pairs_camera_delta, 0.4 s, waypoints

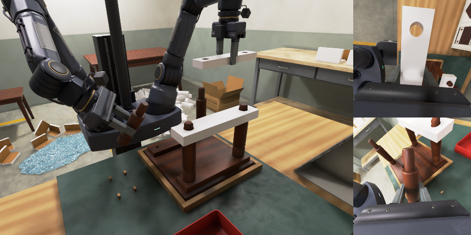R -128 22 592, 71 49 50, 4 69 -73, 35. L 172 -201 731, 4 90 44, 53 35 -77, 54. Base. Camera 458, -3 -90 -44

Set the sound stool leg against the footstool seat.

R: position x=+35 y=-23 z=+36 rotation rx=-5.6 ry=-4.9 rz=-27.1 grip=-11 | L: position x=+0 y=+0 z=+0 grip=-4 | base forward=+0 left=+0 turn_left=+0.0
